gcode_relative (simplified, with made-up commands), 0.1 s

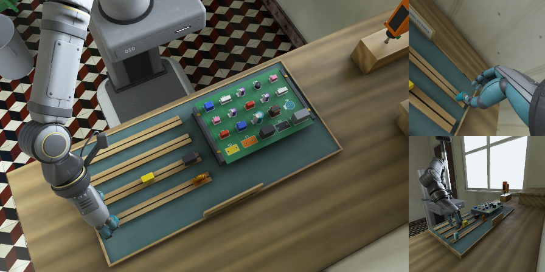R 586 -239 86, 0 0 -100, 100 2 0, 25, tips 12 20 105, 20 58 105, 5 58 105. Base. Camera 778 -122 796, -34 17 -92, 44 90 1

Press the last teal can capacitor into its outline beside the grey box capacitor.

G91 G1 X-0.9 Y0.5 Z-8.3 A0.0 B0.0 C0.0 S24.8
